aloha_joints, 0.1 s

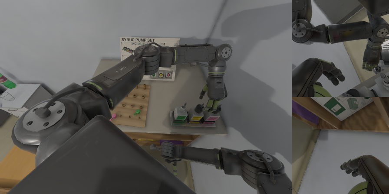R joints 57 2 -125 94 -135 95 -82, 241 -77 686, -36 -56 -75, 91 -4 -41, 96, tips 15 -12 123, 21 106 124, 4 106 125, -13 107 122, -28 104 102. L joints 84 9 -86 56 121 -92 -94, 482 -4 983, -1 -1 -100, 78 63 -1, 53, tips 16 -13 125, 24 -80 126, 6 -81 126, -10 -41 62, -21 -39 57. Torso joints 457. Base. Head 37 53. Camera 83 45 1417, 47 36 -80, 61 -79 0
[1.467, 0.162, -1.497, 0.977, 2.107, -1.609, -1.643, 0.55, 0.016, -0.013, 0.125, 0.024, -0.080, 0.126, 0.006, -0.081, 0.126, -0.010, -0.041, 0.062, -0.021, -0.039, 0.057, 0.990, 0.040, -2.187, 1.635, -2.350, 1.655, -1.436, 1.00, 0.015, -0.012, 0.123, 0.021, 0.106, 0.124, 0.004, 0.106, 0.125, -0.013, 0.107, 0.122, -0.028, 0.104, 0.102, 0.457, 0.000, 0.000, 0.000, 0.653, 0.929]

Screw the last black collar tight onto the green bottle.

[1.512, 0.328, -1.503, 1.190, 2.148, -1.485, -1.416, 0.55, 0.015, -0.013, 0.125, 0.024, -0.080, 0.126, 0.006, -0.081, 0.126, -0.010, -0.041, 0.064, -0.021, -0.040, 0.059, 0.994, 0.041, -2.185, 1.642, -2.347, 1.661, -1.435, 1.00, 0.015, -0.012, 0.123, 0.021, 0.106, 0.124, 0.004, 0.106, 0.125, -0.013, 0.107, 0.122, -0.028, 0.104, 0.102, 0.455, 0.000, 0.000, 0.000, 0.652, 0.929]
